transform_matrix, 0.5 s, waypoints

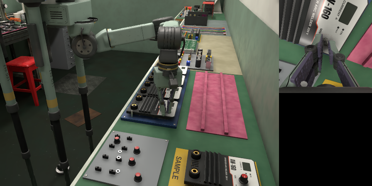R 639 -231 853, 0 0 -100, 92 39 0, 10. Base. Camera 735 -927 1264, -24 86 -45, 96 26 0
matrix: -0.385 0.923 0.003 0.639 0.923 0.385 -0.003 -0.231 -0.004 0.002 -1.000 0.853; gripper: 0.010
base: 0.000 0.000 0.000

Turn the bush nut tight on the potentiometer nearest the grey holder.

matrix: 0.706 0.708 0.004 0.632 0.708 -0.706 0.002 -0.230 0.004 0.002 -1.000 0.851; gripper: 0.009
base: 0.000 0.000 -0.001
